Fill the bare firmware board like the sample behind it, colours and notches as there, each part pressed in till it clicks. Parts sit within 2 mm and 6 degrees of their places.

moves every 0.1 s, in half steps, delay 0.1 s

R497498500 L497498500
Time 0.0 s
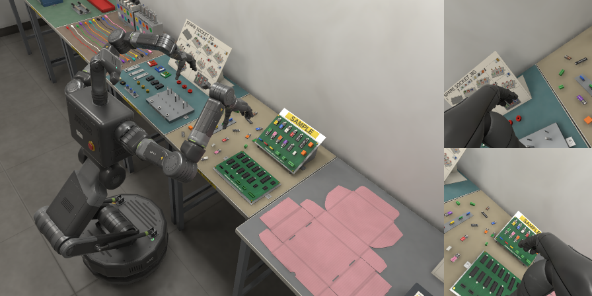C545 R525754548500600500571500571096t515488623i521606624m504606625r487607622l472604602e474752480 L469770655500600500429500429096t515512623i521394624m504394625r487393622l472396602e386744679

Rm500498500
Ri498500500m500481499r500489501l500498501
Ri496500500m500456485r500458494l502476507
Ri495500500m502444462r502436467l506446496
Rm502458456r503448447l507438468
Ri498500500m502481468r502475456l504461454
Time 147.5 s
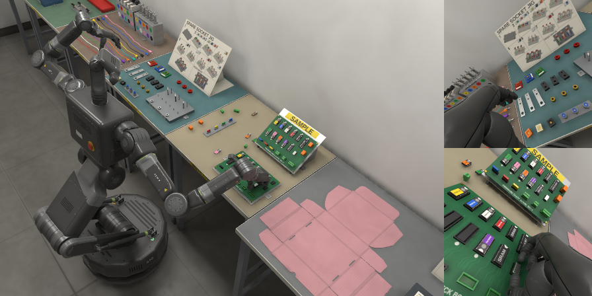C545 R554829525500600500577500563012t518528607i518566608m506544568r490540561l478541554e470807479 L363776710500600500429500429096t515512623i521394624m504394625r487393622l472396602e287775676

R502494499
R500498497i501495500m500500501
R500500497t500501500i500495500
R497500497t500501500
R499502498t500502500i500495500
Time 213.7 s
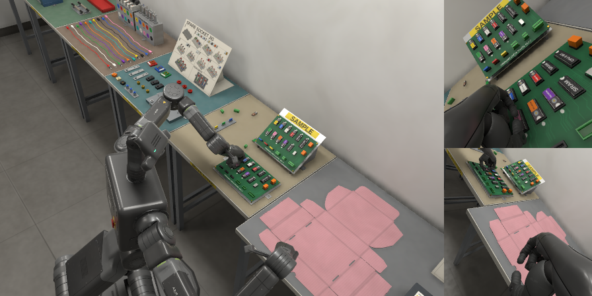C545 R560797412500600500541500591005t518532607i518561608m507544575r490540566l479539559e498785349 L532830555501600500421501439000t518462603i519443604m507456567r490460560l479460554e458762596

L499456508t500505502i499496503m500500506l500501505
L513462538497498497500t500508502i499492502e475482510
L530480571495498497500t499511500i498489500r500500502
L542494600493498495500t498513500i498488500r500500502l500500501
L548498610492498493500m500500501
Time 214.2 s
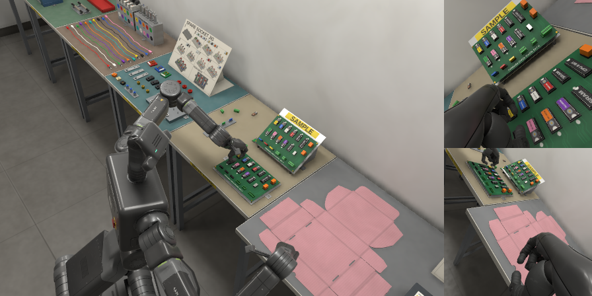C545 R560797412500600500541500591005t518532607i518561608m507544575r490540566l479539559e498784349 L536823564501600498421500438018t517476607i517430608m507456574r490460564l479461559e452761598

L550498612492498493500
L549498615492496493500e486514509
L548498613494496492500i500499500e495512504
L547498611494496492500e507512499
L543502597494498492500
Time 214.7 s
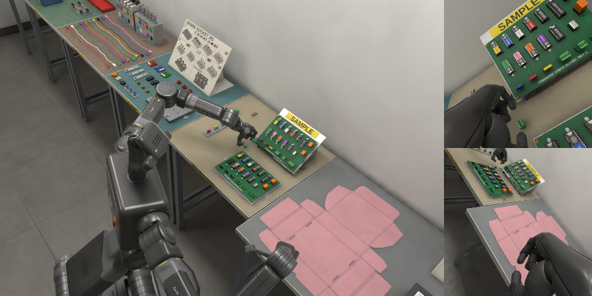C545 R560797412500600500541500591005t518532607i518561608m507544575r490540566l479539559e498784349 L549823593507599491423499436027t516482607i516424608m507456574r490460566l478461559e450765600

L536510582495498494500
L523518551
L509526524
L501522504
L498510501
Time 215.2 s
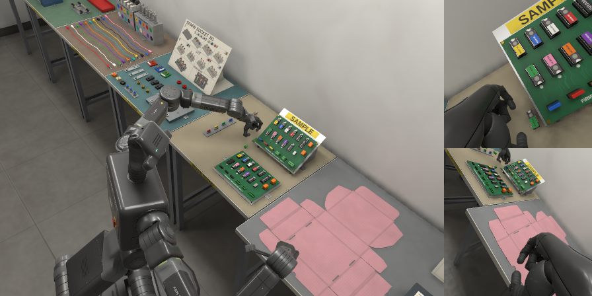C545 R560797412500600500541500591005t518532607i518561608m507544575r490540566l479539559e498784349 L556828607509599488423500436027t516482607i516424608m507456574r490460566l478461559e453769600

hold
hold
L510510490
L520522481
L520528481
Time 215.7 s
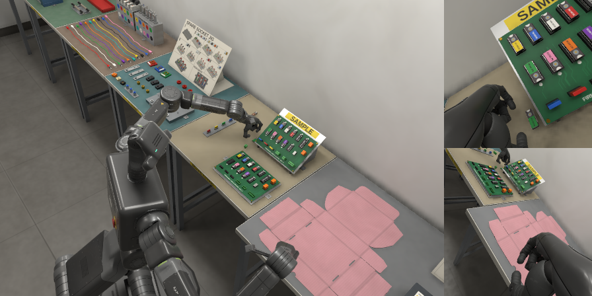C545 R560797412500600500541500591005t518532607i518561608m507544575r490540566l479539559e498784349 L556829607510599488424500435027t516482607i516424608m507456574r490460566l478461559e454769599

L512526490499500498500
L502518496
L499510498
hold
hold
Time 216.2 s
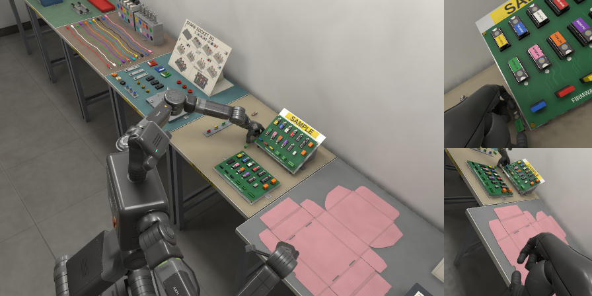C545 R560797412500600500541500591005t518532607i518561608m507544575r490540566l479539559e498784349 L560835604510599488423500436027t516482607i516424608m507456574r490460566l478461559e458772598

hold
Lt501495500i501505500
hold
Li501505500
Li500505500
Lt500501500i499500500
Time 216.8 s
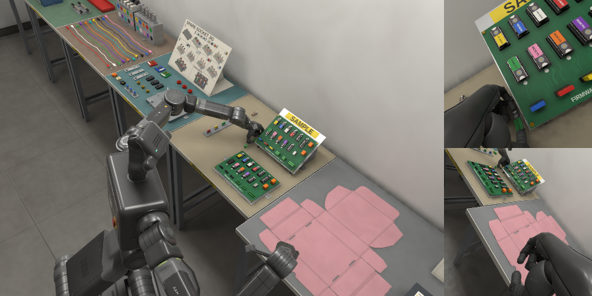C545 R560797412500600500541500591005t518532607i518561608m507544575r490540566l479539559e498784349 L560835604510599488423500436020t517478607i517429608m507456574r490460566l478461559e458772598

Lt500500499i500503499m500500499
Lt500496498i501505497m500500497r500500497l501499498
Lt500493498i501508497
Lm500500497r500500497l501499497
Lt500491498i501509498m500500497r500500497
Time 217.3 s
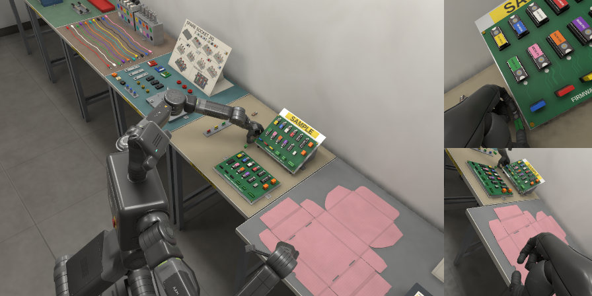C545 R560797412500600500541500591005t518532607i518561608m507544575r490540566l479539559e498784349 L560835604510599488424500436020t517478606i517431607m507456572r490460563l479460558e458772598

Lm500500497r500500497l500500498
Lm500500497r500500497l500500498
Lm500500497r500500497l500500498
hold
L498494501i502509496m500500497r500499498l500499498
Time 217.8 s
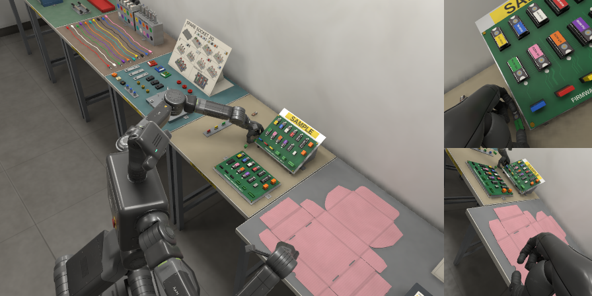C545 R560797412500600500541500591005t518532607i518561608m507544575r490540566l479539559e498784349 L560835604510599488424500436019t517478607i517431608m507456567r490460559l479460554e458772598

L498484501
L498460501m500500497r500499498l500499498e497480500
L496438501500502500500e493472501
L490414498500512500500e483464504
L479404494500528500500m500499499r499498499l500499499
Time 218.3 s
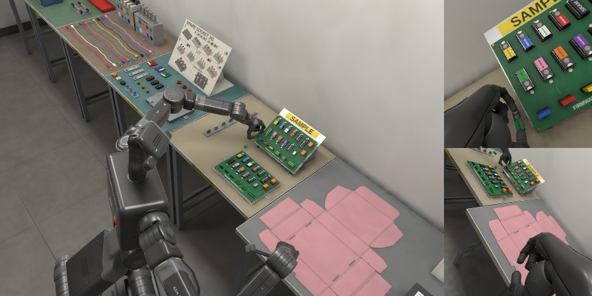C545 R561797412500600500541500591005t518532607i518561608m507544575r490540566l479539559e498784349 L559826604510599488423500437019t517478607i518431608m507456563r491459557l478459552e457769598

L463422489500550500500
L450452486500570500500
L445480486500582500500
L443494484500584500500
L445500483498584501500
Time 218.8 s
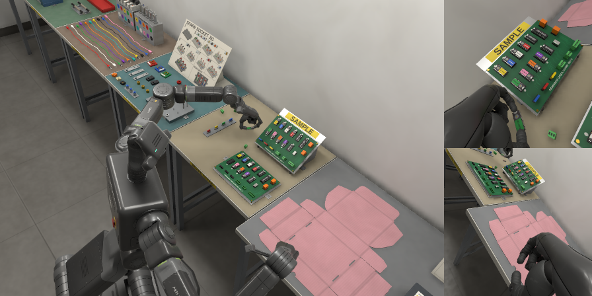C545 R560797412500600500541500591005t518532607i518561608m507544575r490540566l479539559e498784349 L547812600501599485400500492020t517478607i518431608m507455563r490457556l478458551e445769603

L445500480498584501500e495518504
L450498476499584498500e507514499
L453498474499584498500e521510494
L459498469500586500500
L463500463501586502500
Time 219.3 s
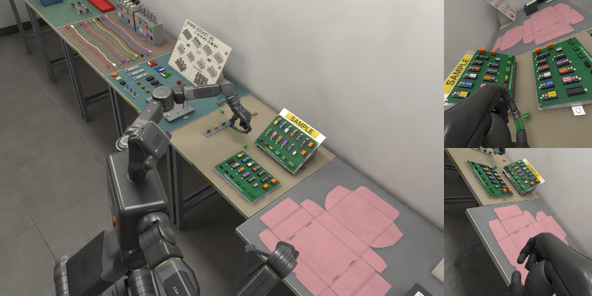C545 R560797412500600500541500591005t518532607i518561608m507544575r490540566l479539559e498785349 L536812595492599487416500555020t517478607i518431608m507455563r490457556l478458551e445772603

L468500457500586503500
L473500455498584501500
L480500450500584500500e560496469
L483500447500584500500e562492465
L487496443501584502500e564492458
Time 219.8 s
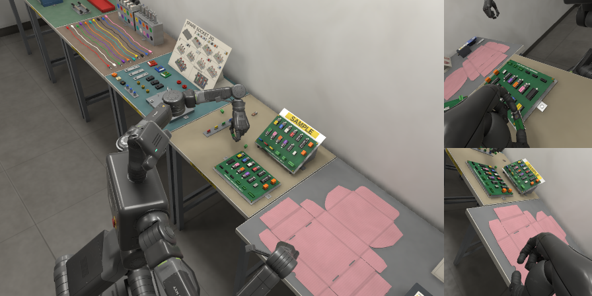C545 R560797412500600500541500591005t518532607i518561608m507544575r490540566l479539559e498784349 L529813584485599496477500597020t517478607i518431608m507455563r490457556l478458551e458773597

L489496439501584502500e560496456
L492498437500584500500e559494455
L491502438500584500500e554484456
L492506439500582500500e546468455
L490518444500576500500e538462459
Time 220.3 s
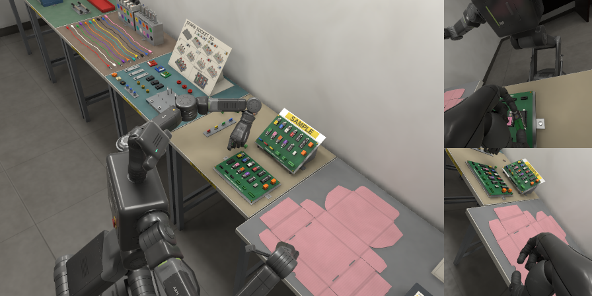C545 R561797412500600500541500591005t518532607i518561608m507544575r490540566l479539559e498784349 L527813568487599508549500587020t517478607i518431608m507455563r490457556l478458551e473771587

L492542458498558501500e529478466
L494562477498536501500e522510480
L497562493500516500500e509524492
L497550500e506524498
L498526501e502512499
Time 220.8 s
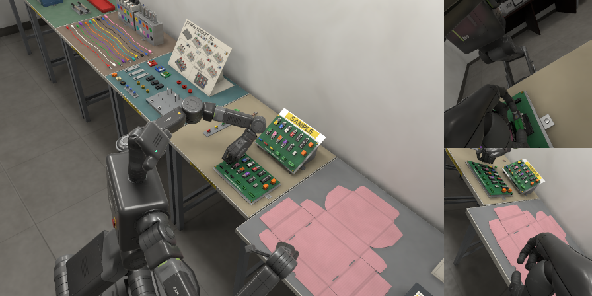C545 R561797412500600500541500591005t518532607i518561608m507544575r490540566l479539559e498784349 L527825561490599512577500564020t517478607i518431608m507455563r490457556l478458551e479769581

hold
Lt501491497i501509497
hold
hold
L496502501
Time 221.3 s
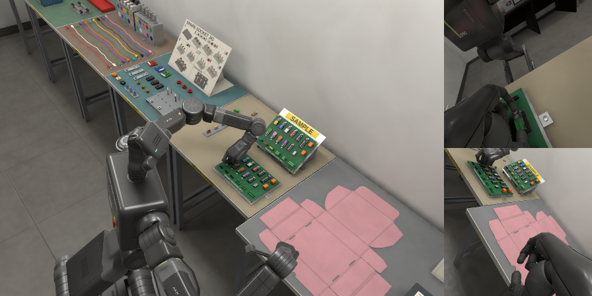C545 R560797412500600500541500591005t518532607i518561608m507544575r490540566l479539559e498784349 L527827561490599512577500564020t517478607i517431608m507455563r490457556l478458551e479770580

L494506502
L494508502
L497506503
L498506501
L498504501
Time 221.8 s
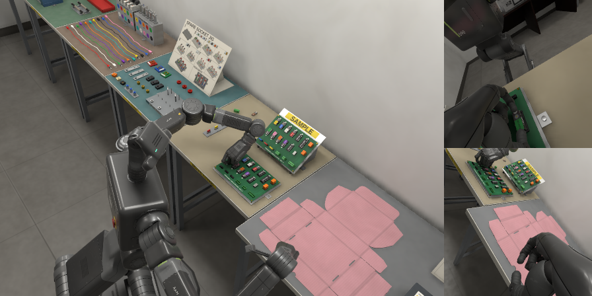C545 R560797412500600500541500591005t518532607i518561608m507544575r490540566l479539559e498784349 L526829561490599512577500564020t517478607i517431608m507455563r490457556l478458551e479771581

L497502500
hold
hold
Lt501493498i501507498
Lt500498499i500502499
Lt500501500i500499500
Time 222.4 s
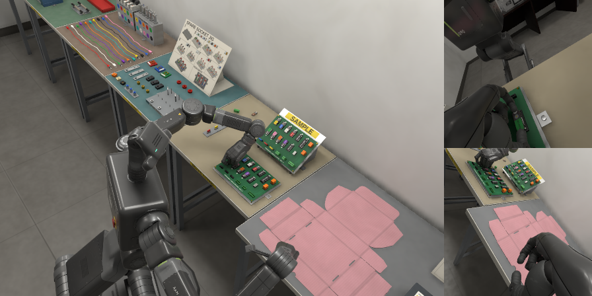C545 R560797412500600500541500591005t518532607i518561608m507544575r490540566l479539559e498784349 L526830561490599512577500564020t517478607i517431608m507455563r490457556l478458551e479771581

hold
Lt500503500i500498500
Lt499503500i499497500
Lt499503500
Lt499500500i499498500m500501504r500502502l500501501
Li500499500m500502507r500502506l501502505
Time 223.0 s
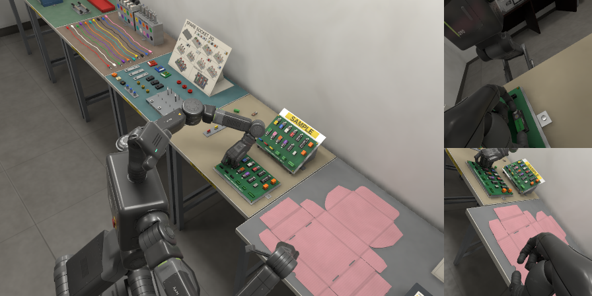C545 R560797412500600500541500591005t518532607i518561608m507544575r490540566l479539559e498784349 L526830561490599512577500564025t517481607i516427608m507456563r490458556l478458551e479771581

L498490501m500501509r500500505l500501503
L498482501t500496499i500503499m500500508r500501508l501502507
L498484501497500497500t501491499i501509499
L497492503492500493500t501490500i501507500
L497498503488500492500t500498499i500502499r500500501l500500501
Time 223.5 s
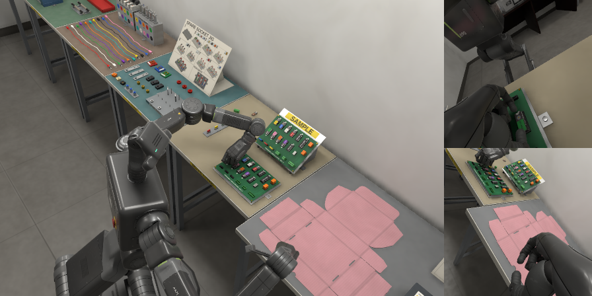C545 R560797412500600500541500591005t518532607i518561608m507544575r490540566l479539559e498784349 L526828561491599511577500564016t517475606i517432607m507457574r490460565l479461559e479771581

L498500504488500492500t500503500i500501500
L500500503490500490500t500499500i500505500
L498500501490500490500t500498501i500504501
L498502501492500493500t500496500i500504500
L498504501495500497500t500496500i500502500
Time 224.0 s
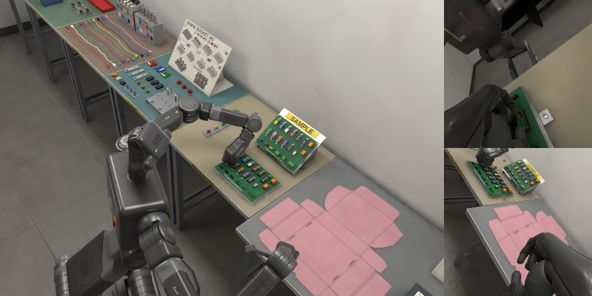C545 R560797412500600500541500591005t518532607i518561608m507544575r490540566l479539559e498784349 L527828561499600502577500564011t517472607i518437608m507457574r490460566l478461559e475772585

L498516501
L498526501t500499500e502506499
L497532503t501499499i501503499m500500499r500500499
L497540503t501496499i501506499m500500497r500500497l501500497
Lt501494498i501507499
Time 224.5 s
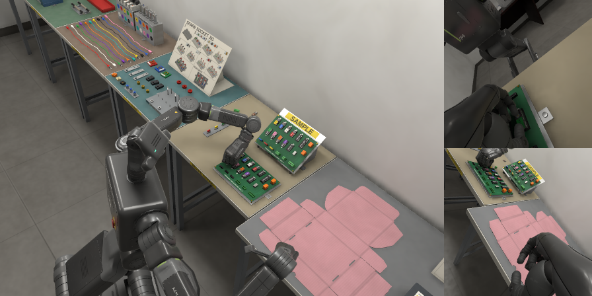C545 R560797412500600501541499591005t518532607i518561608m507544575r490540566l479539559e498784349 L527830560501600500577500564006t517469604i519440605m507457573r490460565l478461559e475772585

L499538506m500500497r500500497
L501536507m500500497r500500497l501499498
Lm500500497l501499498
Lt501498502m500500497r500500497l500500498
L503520510t501500503i500502503r500500499l500500499
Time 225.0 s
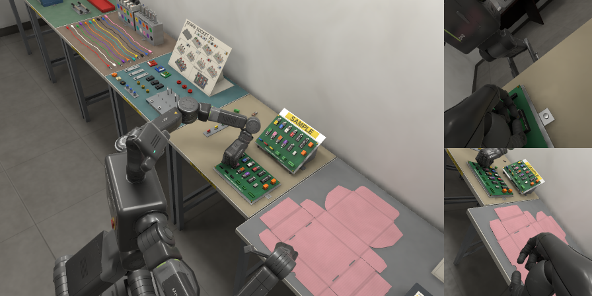C545 R560797411500600501541499591005t518532607i518561608m507544575r490540566l479539559e498785349 L526830560500600500577500564000t518463601i519443602m507456568r490460561l479460555e475773585

L503496510t500504505i499498505m500500502r500500502l501500502
L504478512500496500500t500508505i498493505m499499504r500500502l501501503
L506466513500488500500t499509504i498492504m499500504r500499504l500501505
L509466518500470500500t500506501m500499503r500499503
L515478531502446499500m500500502r500499503l500500502e486492514
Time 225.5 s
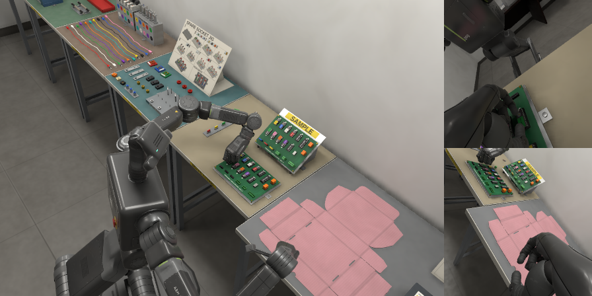C545 R561797412500600500541500591005t518532607i518561608m507544575r490540566l479539559e498785349 L528825563499600500570501571010t517471607i517435608m506456572r490459564l479461559e474771586

L525492547502428499500t500499500i500501500m500500502r500500502e477496519
L531498554499420498500t500499500e472502523
L531500554499418498500m500500502e469506525
L531500554500416500500m500500501e465504526
L531496554500416500500e463498525
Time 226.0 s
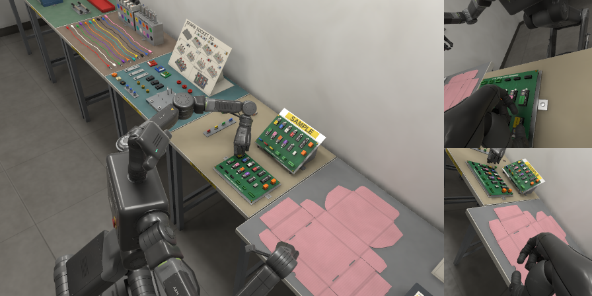C545 R561797412500600500541500591005t518532607i518561608m507544575r490540566l479539559e498785349 L535825574499600500516500599010t518471607i518436608m506456574r490460566l479461559e469771591

L531498554502414499500e460498527
L531498554500414497500e456498528
L530500553500418497500e461496524
L529498551500422500500e467488516
L525498544500432500500
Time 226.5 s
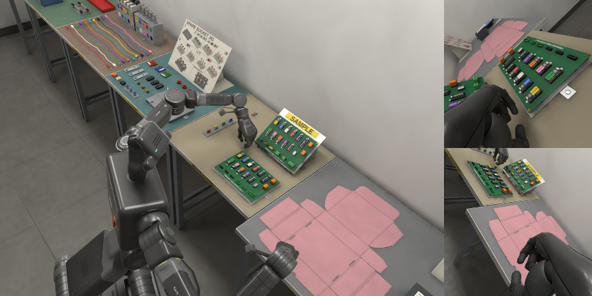C545 R560797412500600500541500591005t518532607i518561608m507544575r490540566l479539559e498784349 L544825588500600500445500583009t518470607i518436608m506456574r490460566l479461559e459771597

L519502533502446499500
L512508521502464499500
L506506513502478499500
hold
hold
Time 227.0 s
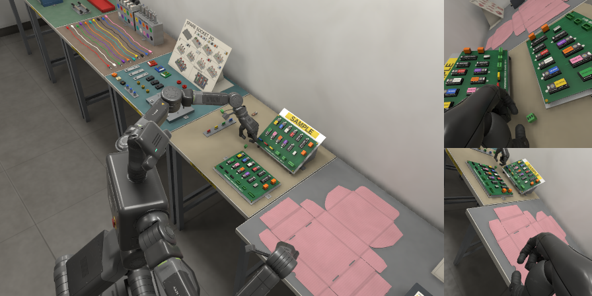C545 R560797412500600500541500591005t518532607i518561608m507544575r490540566l479539559e498784349 L548826594500600500418500558009t518470607i518436608m506456574r490460566l479461559e454769599

L498498501
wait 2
L494512489
L491524479
L492532481
L494528489
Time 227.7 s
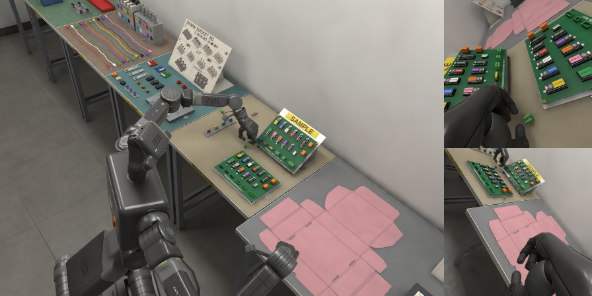C545 R560797412500600500541500591005t518532607i518561608m507544575r490540566l479539559e498784349 L547829592500600501418500558009t518470607i518436608m506456574r490460566l479461559e453770600

L496522495
L497512500
hold
hold
hold
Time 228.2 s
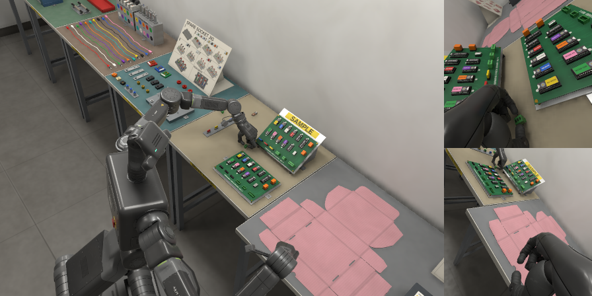C545 R560797412500600500541500591005t518532607i518561608m507544575r490540566l479539559e498784349 L547833591500600501418500558009t518470607i518436608m506456574r490460566l479461559e453772600

Lt500498500i500503500
Lt500495500i501505500
hold
Li501505500
Li500505500
Lt500502499i500501499
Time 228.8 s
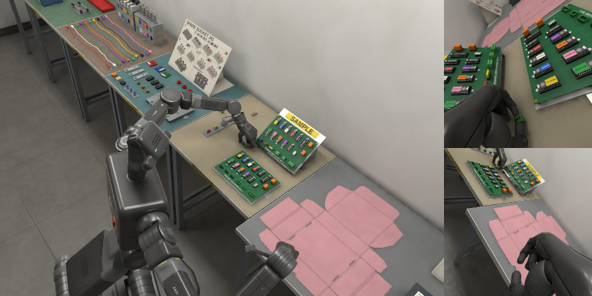C545 R560797412500600500541500591005t518532607i518561608m507544575r490540566l479539559e498784349 L547833591500600501418500558003t518466607i519441608m506456574r490460566l479461559e453772600

Lt500498497i500503497m500500498r500500499l500499499
Lt501494496i501506496m500500497r500500497l500500497
Lt501493497m500500497l501500497
Lt501495498i501505498m500500497r500500497l501500497
L497498500t500498499i501503499m500500497r500500497l501499498
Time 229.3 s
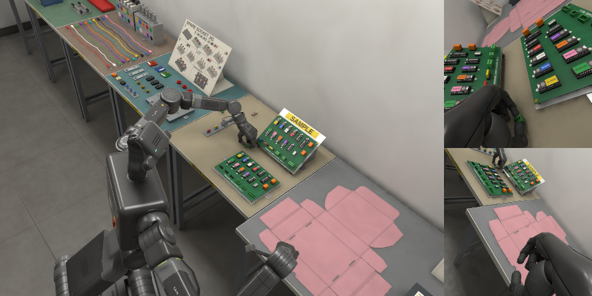C545 R560797412500600500541500591005t518532607i518561608m507544575r490540566l479539559e498784349 L547833591500600500418500558002t518466605i518442607m506456571r490460563l479461557e453772600

Lm500500497l500500498
Lm500500497r500500497l500500498
Lm500500497l500500498
L498494501
L498488501m500499498r499499499l500499499
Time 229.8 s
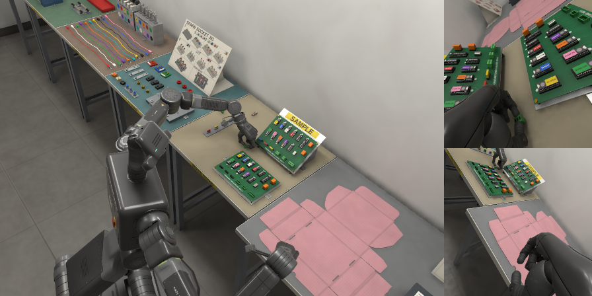C545 R560797412500600500541500591005t518532607i518561608m507544575r490540566l479539559e498784349 L547833591500600500418500558002t518466606i519442608m506456567r491460559l479461554e453772600

L497472497499498498500e496482501
L497454490499494498500
L495446468500482500500i500504498r500499499l500499499
L493452434500464500500
Re500500500 L491468412500454500500t500498499r500499499e482428494
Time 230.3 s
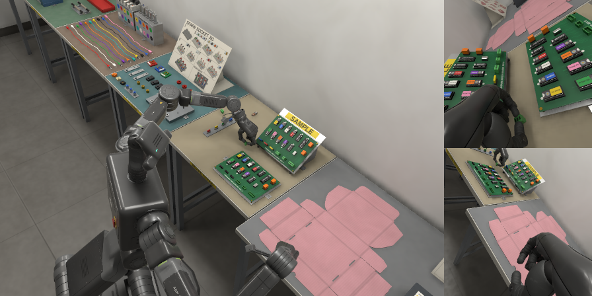C545 R560797412500600500541500591005t518532607i518561608m507544575r490540566l479539559e498784349 L547826588500600500415500553002t518466606i519442608m506455565r490459558l478459553e451767600

L490484408500452500500t500497499i501505498m500500499r500499499e496414480
L489494411500452500500t500495498i501506497m500500498e513416469
L489500416498454501500t500494498i501507497r500499499e519432466
L489500419497454500500t500493497i501508496l500499499e524456470
L490498421497454500500e531480475
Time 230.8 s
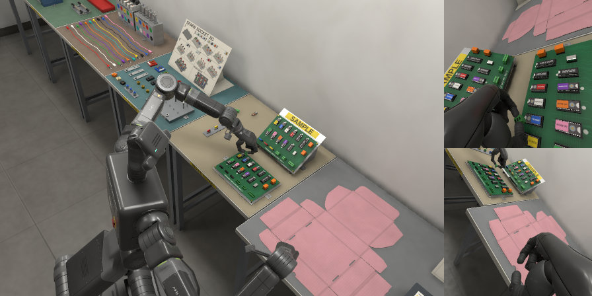C545 R560797412500600500541500591005t518532607i518561608m507544575r490540566l479539559e498784349 L545822566500600501401499516002t518466606i518442608m506455563r490458557l478459552e451748595

L490498408500448500500t501492496i502509495e547500475
L489496398500442500500e567504461
L489496388499438498500
L489498391499438498500
L489498398499444498500
